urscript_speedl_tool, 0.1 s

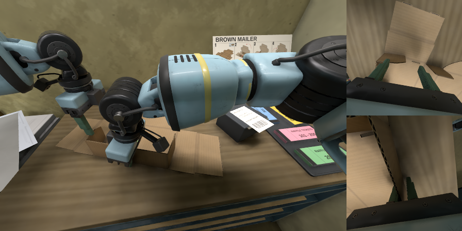R -126 330 197, -19 98 2, -15 0 -99, 13. L -243 272 295, 0 100 0, 14 0 99, 76. Base. Head -1 40. Camera 353, 0 64 77, 100 0 0

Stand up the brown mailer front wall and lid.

speedl(in_tool([0.004, -0.003, 0.036, 0.00, 0.00, 0.00]), a=5) # right
rq_move(225) # right
speedl(in_tool([0.000, -0.001, 0.004, 0.00, 0.00, 0.00]), a=5) # left
rq_move(78) # left
set_base([0.000, 0.000, 0.00])
set_head([0.00, 0.00])
